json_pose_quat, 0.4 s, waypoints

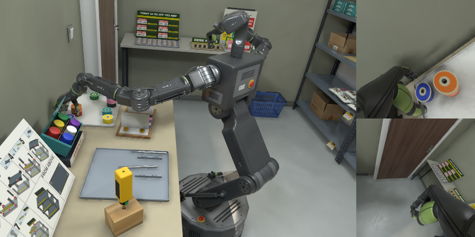R 449 -324 1121, -1 1 -100, 100 1 -1, 0, tips 14 38 123, 19 49 125, 7 44 69, -10 41 61, -21 40 55. L 494 694 907, 0 0 -100, -66 -75 0, 74, tips 15 -2 124, 24 -91 126, 6 -91 126, -10 -40 66, -22 -39 59. Base. Camera -749 1218 1652, 59 -64 -50, -69 -71 9
{"right": {"position": [0.449, -0.324, 1.121], "rotation": [0.006, -0.704, -0.710, 0.002], "gripper": 0.000, "thumb": [0.014, 0.038, 0.123], "index": [0.019, 0.049, 0.125], "middle": [0.007, 0.044, 0.069], "ring": [-0.010, 0.041, 0.061], "little": [-0.021, 0.040, 0.055]}, "left": {"position": [0.494, 0.694, 0.907], "rotation": [0.001, 0.936, -0.353, 0.002], "gripper": 0.074, "thumb": [0.015, -0.002, 0.124], "index": [0.024, -0.091, 0.126], "middle": [0.006, -0.091, 0.126], "ring": [-0.010, -0.040, 0.066], "little": [-0.022, -0.039, 0.059]}, "base": [0.000, 0.000, 0.000]}

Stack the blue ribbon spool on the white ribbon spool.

{"right": {"rotation": [0.007, -0.704, -0.710, 0.002], "thumb": [0.015, 0.041, 0.122], "index": [0.019, 0.052, 0.125], "middle": [0.007, 0.044, 0.068], "ring": [-0.010, 0.041, 0.062]}, "left": {"position": [0.497, 0.689, 0.899], "rotation": [-0.003, 0.937, -0.349, 0.005], "thumb": [0.015, -0.002, 0.125]}}
